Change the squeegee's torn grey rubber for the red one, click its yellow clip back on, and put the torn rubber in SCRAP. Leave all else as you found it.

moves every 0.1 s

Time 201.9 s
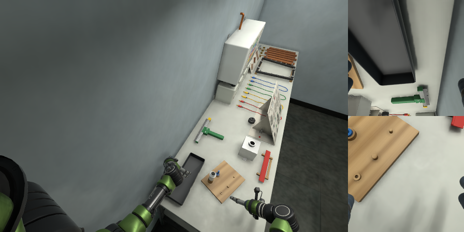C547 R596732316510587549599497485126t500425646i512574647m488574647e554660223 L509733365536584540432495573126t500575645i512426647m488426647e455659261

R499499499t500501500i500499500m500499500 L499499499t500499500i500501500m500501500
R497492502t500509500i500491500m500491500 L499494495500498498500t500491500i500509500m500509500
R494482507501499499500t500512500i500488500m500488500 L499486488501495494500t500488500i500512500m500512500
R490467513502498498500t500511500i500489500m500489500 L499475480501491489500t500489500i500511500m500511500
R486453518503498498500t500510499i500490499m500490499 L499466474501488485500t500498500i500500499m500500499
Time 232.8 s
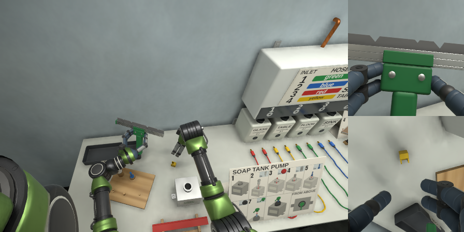C547 R507680363469595497466485407036t500473645i512526647m488526647e544649268 L458666372532491594595500468053t500536645i512465646m488465646e454659245

R519425507489497492500
R510425509488497492500
R494428513488497491500
R478434517488497492500
R459445520489497492500
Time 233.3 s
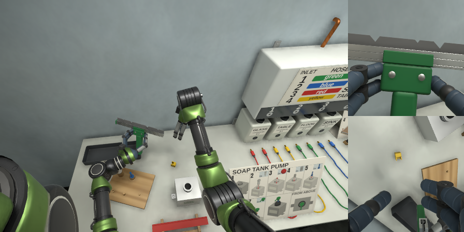C547 R507653368479596481467475409036t500473645i512526647m488526647e538636287 L458665372532491594595500468053t500536645i512465646m488465646e454659245

R446455522491497494500
R437466522492498494500
R434474522494498496500
R438481519495498496500
R448487515
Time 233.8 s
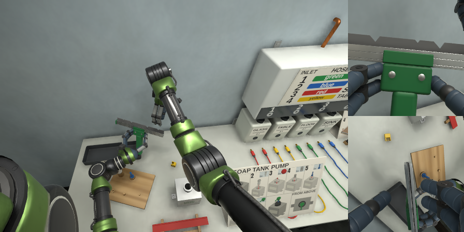C547 R484641376487594470468467411036t500473645i512526647m488526647e523610302 L458665372532491594595500468053t500536645i512465646m488465646e455659245

R466492509
R483496504500500500500
hold
hold
hold
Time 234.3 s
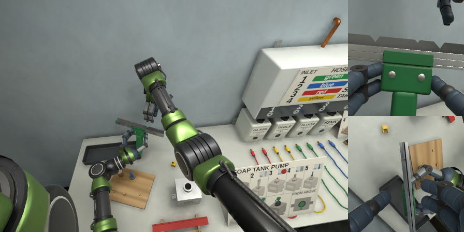C547 R477640378488594469468467411036t500473645i512526647m488526647e517600305 L458665372532491594595500468053t500536645i512465646m488465646e454659245

hold
hold
hold
R501499497
hold
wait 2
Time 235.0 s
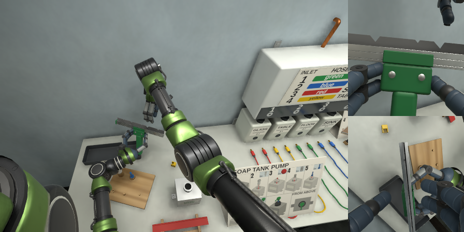C547 R477640378488594469468467411036t500473645i512526647m488526647e517600304 L458665372532491594595500468053t500536645i512465646m488465646e454659245

R501499498
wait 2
R501505496t500505500i500495500m500495500
R500512494
R498521491501499499500i500494500m500495500
R497525489t500505500i500494500m500495500
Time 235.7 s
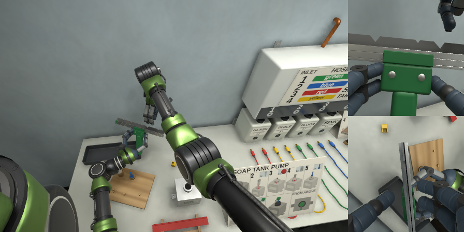C547 R476644377488594469468467411026t500478645i512521647m488521647e517603303 L458665372532491594595500468053t500536645i512465646m488465646e454659245

R497525489i500494500m500495500
R498522490t500504500i500494500m500495500
R499517492t500504500i500494500m500495500
R500513494t500504500i500494500m500495500
R500508495t500504500i500494500m500495500
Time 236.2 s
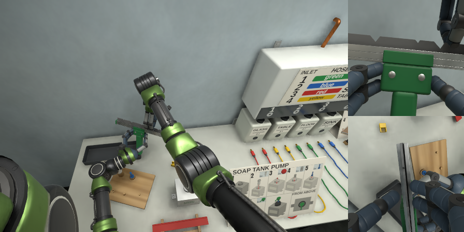C547 R476652374489595470469468411012t500484645i512512647m488514647e517608300 L458665372532491594595500468053t500536645i512465646m488465646e454659245

Rt500505500i500494500m500495500
Rt500504500i500494500m500495500
Rt500505500i500494500m500495500
Rt500505500m500495500
R501499499t500502500i500498499m500495500
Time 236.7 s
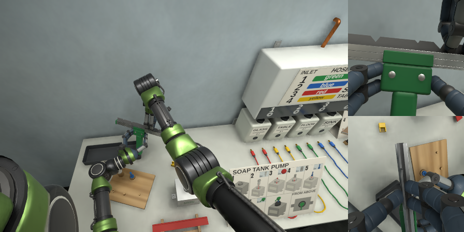C547 R475652374489595470469468411000t500490646i512507648m488507647e517609300 L458666372532491594595500468053t500536645i512465646m488465646e454659245

Rt500506496i500493496m500495497
Rt500514492i500486493m500490494
Rt500520489i500482491m500486492
Rt500518490
Rt500517491
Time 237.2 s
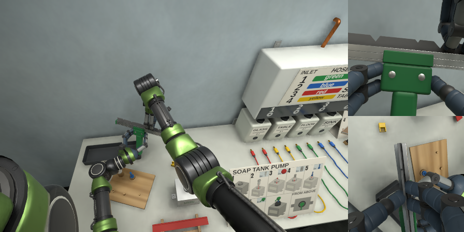C547 R475653374489595470469468411000t500492644i512505646m488506646e517609300 L458665372532491594595500468053t500536645i512465646m488465646e454659245

hold
Lt500465489i500528491m500529491
R501498499501500500500
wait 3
R503499498 L499499499
R506499497 L497499500
R512499495 L493499501
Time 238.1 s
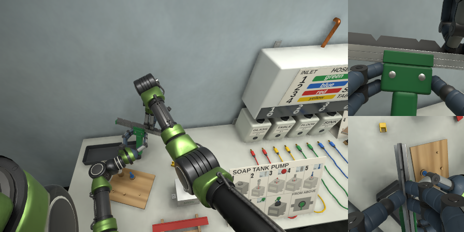C547 R476652374489595470469468411000t500492644i512505646m488506646e518610300 L458666372532491594595500468053t500536645i512466646m488466646e454659245

R517499493 L488499503
R525500490 L482499505500501500500
R530499488 L477498507
R534499487 L474498508
R536499487 L472498509
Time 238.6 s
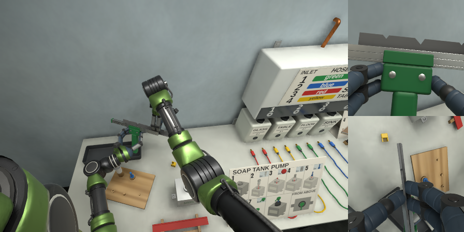C547 R484652371489595471469469410000t500492644i512505646m488506646e523618297 L451665375532491594595500468053t500536645i512466646m488466646e453660250

R536499486 L472498508
R537499486 L472498508
R536500486 L472498508
R536500486 L472498509
R536500487 L472498509
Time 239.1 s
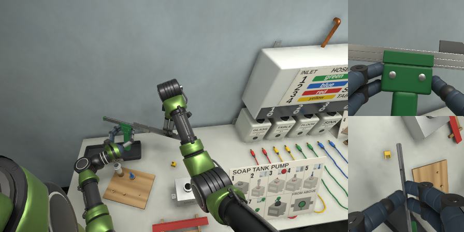C547 R498653366489595471468469410000t500492644i512505646m488506646e530627293 L440665379532491594595500467053t500536645i512466646m488466646e449660258

R535499487 L473498509
R532499488 L476498508
R527499489 L480498506
R518499492 L487499503
L493499501
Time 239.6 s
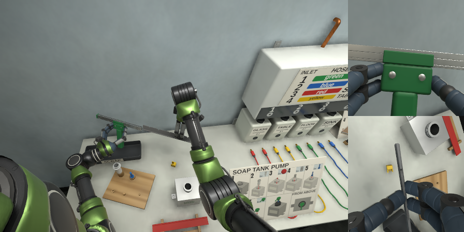C547 R510653362489595471469469410000t500492644i512505646m488506646e536633289 L431665382533491594594500467053t500536645i512466646m488466646e444659264

hold
hold
R501499499
hold
L501498499
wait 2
L502498499
hold
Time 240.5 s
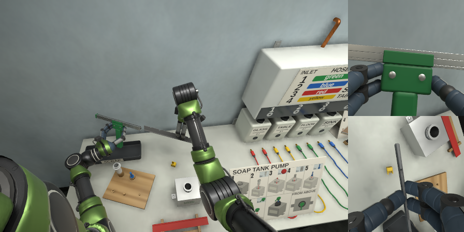C547 R510653362489595470469468410000t500492644i512505646m488506646e536633289 L430665382533491594595500467053t500536645i512466646m488466646e444659265

L502498498
L501498498
Rt500516492i500482490
hold
hold
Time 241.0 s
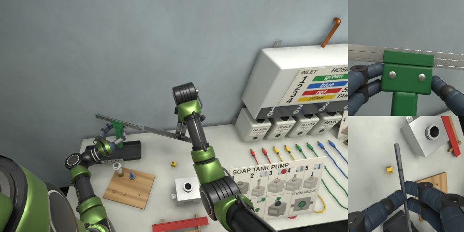C547 R510653362489595470469468410000t500492644i512505646m488506646e536633289 L430665382533491594595500467053t500536645i512466646m488466646e444659264

R504513501501500500500 L502495494504498502500
R508528504502501499500 L503490489509496503500
R512547507503501499500 L505485483515493505500
R515560510505502498500 L506481478519491506500
R517568511506502498500 L507480475522490507500
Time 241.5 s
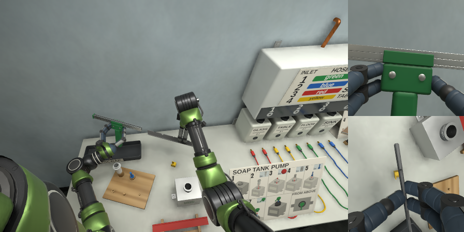C547 R514667365490596473467472410000t500492644i512505646m488506646e538636286 L431661378526478594596509475053t500536645i512466646m488466646e447659260

R518572512506502498500 L507479472523489508500
R518573512506502498500 L506480471523489508500
R517574512506502498500 L506480470524489508500
R517573512506502498500 L505481470524489508500
R515570511506502498500 L505482470524489508500
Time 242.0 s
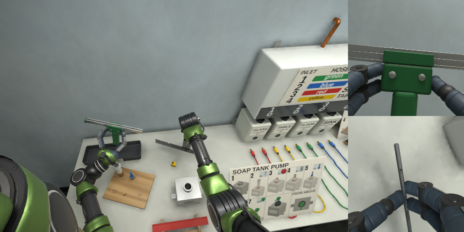C547 R520696370493598480464479409000t500492644i512505646m488506646e542640282 L433653367517452586597524495053t500536645i512466646m488466646e454660250

R512561508 L505482469523489508500
R507550504 L505483469523489507500
R504536501 L505485472521490507500
R502524500 L504488476518492506500
R501513499 L503492484
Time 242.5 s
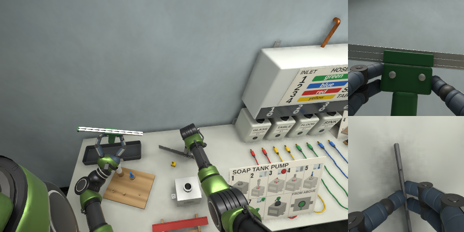C547 R522713372493598483463482409000t500492644i512505646m488506646e542640283 L434647356512431572593532516053t500536645i512466646m488466646e458659244

hold
L501497496
L501498498501500500500
L501498498501500500500
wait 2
Rt500513494i500487494m500487494
Rt500505499i500494497m500497499
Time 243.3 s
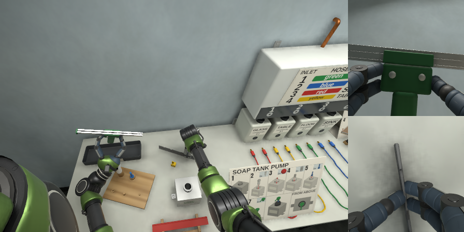C547 R522714372493598483463482409000t500492644i512505646m488506646e542640283 L434646355511429569593532518053t500536645i512466646m488466646e458659243

Rt500479507i500518505m500514504
Rt500455507i500546506m500551505
Rt500441501i500555503m500561501
Rt500459497i500553495m500546498
Rt500474494m500526495
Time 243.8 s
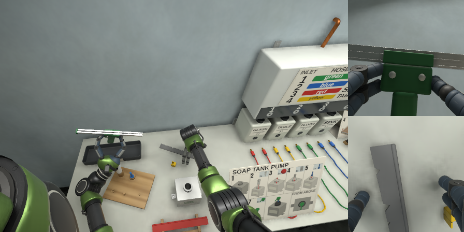C547 R522714372493598483463482409104t500438649i512557651m488560650e542640283 L434646355511429569593532518053t500536645i512466646m488466646e458659243

Rt500487496m500514496
hold
R501498499t500502499i500497499m500499498
R501490499t500511500i500488500m500489500 L502498496504498502500
R500481497501500500500t500512500i500488500m500489500 L503496493508496503500
